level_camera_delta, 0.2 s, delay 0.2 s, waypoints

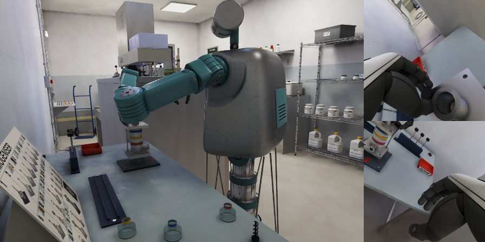R -3 135 1395, 0 100 0, -98 0 -18, 38, tips 14 20 124, 24 73 125, 7 73 125. L -265 185 1097, 0 100 0, 58 0 -81, 23, tips 15 -26 124, 24 -63 125, 7 -65 125. Base. Camera 393, -1 18 98, 100 3 0

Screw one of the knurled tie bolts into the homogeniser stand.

R500500500t499501500m500500500 L498500498500589500479t502474491i498511496m499512495 B499500500
